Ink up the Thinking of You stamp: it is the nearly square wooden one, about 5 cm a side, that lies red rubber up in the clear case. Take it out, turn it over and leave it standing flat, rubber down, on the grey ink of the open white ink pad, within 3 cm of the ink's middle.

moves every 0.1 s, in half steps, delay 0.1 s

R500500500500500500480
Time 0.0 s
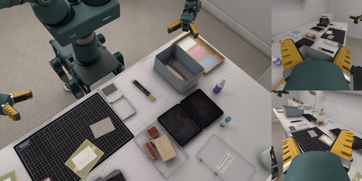C560 R399707351600507494497463407087e355631396 L562698442463507407408514537087e548624520

R507500499502502501500
R522502498504506502500
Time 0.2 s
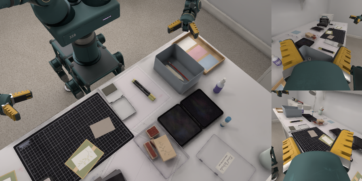C560 R399707351600507494497463407087e355631396 L562698442463507407408514537087e548624520

R548504496508512506500
R574506492513518509500
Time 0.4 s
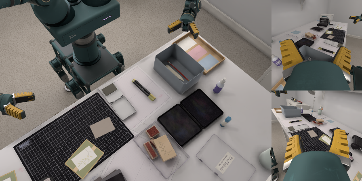C560 R402707350599508491495465406068e356630396 L562698442463507407408515537087e548624520

R592508492517522511500
R598508491518524514500
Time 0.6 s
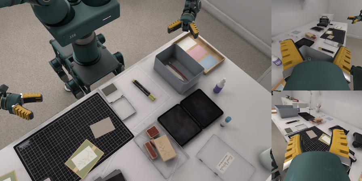C560 R411708349598512485489470405068e358628396 L562698442463507407408515537087e548624520

R603510489518526514500
R608512489519528515500
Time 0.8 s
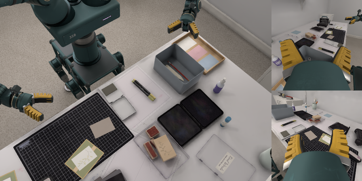C560 R421709349596518478483475405068e362625396 L562698442463507407408515537087e548624520

R611514491519530515500
R607514491519528515500
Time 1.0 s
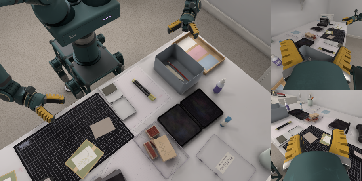C560 R433711348592525470474480405068e367623395 L562698442464507407408515537087e548624520

R605516490519528515500
R607518491519528515500
